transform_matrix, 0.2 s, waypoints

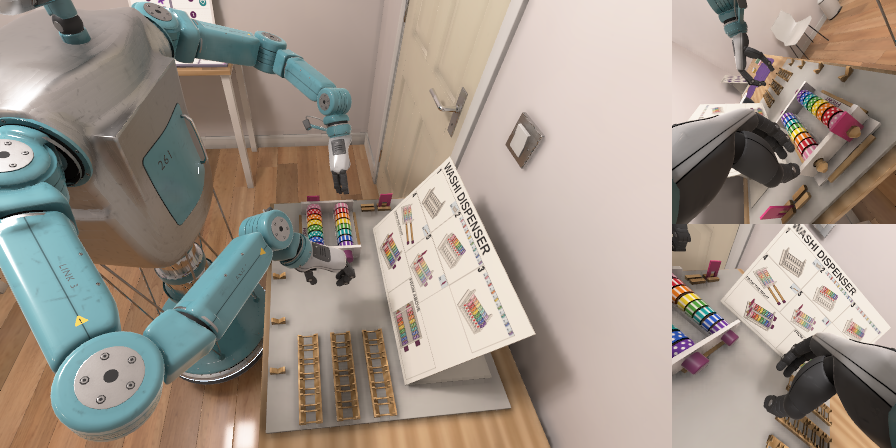R 463 -186 129, 0 0 -100, 99 12 0, 40, tips 15 19 124, 23 75 126, 7 74 125. L 495 119 117, 21 -3 -98, -7 100 -4, 16, tips 15 -31 124, 24 -62 125, 7 -63 125. Base. Camera 470 -543 760, 1 63 -78, 100 2 4
right matrix: -0.118 0.993 0.000 0.463 0.993 0.118 -0.003 -0.186 -0.003 -0.001 -1.000 0.129; gripper: 0.040; thumb: 0.015 0.019 0.124; index: 0.023 0.075 0.126; middle: 0.007 0.074 0.125
left matrix: -0.976 -0.072 0.207 0.495 -0.079 0.997 -0.026 0.119 -0.204 -0.042 -0.978 0.117; gripper: 0.016; thumb: 0.015 -0.031 0.124; index: 0.024 -0.062 0.125; middle: 0.007 -0.063 0.125
base: 0.000 0.000 0.000

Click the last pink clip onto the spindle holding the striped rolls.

right matrix: -0.113 0.994 0.003 0.463 0.994 0.113 0.003 -0.186 0.003 0.003 -1.000 0.129
left matrix: -0.976 -0.052 0.212 0.588 -0.065 0.996 -0.057 0.130 -0.209 -0.069 -0.976 0.117; gripper: 0.017; thumb: 0.015 -0.030 0.124
base: 0.000 0.000 -0.001
